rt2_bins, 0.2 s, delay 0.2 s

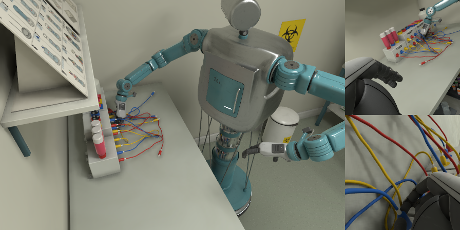R 493 -446 33, 34 -35 -87, 44 88 -18, 2, tips 17 35 106, 19 58 108, 6 45 62. L 292 327 250, -18 -34 -92, -64 75 -15, 96, tips 15 12 123, 21 -106 124, 4 -106 125. Base. Camera 956 577 978, -51 -58 -64, -75 66 0

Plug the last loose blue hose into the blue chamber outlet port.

0 129 128 128 130 133 132 255 128 128 128 128 128 128 128 128 128 128 128 128 128 128 128 0 128 128 128 128 128 128 128 128 128 128 128 128
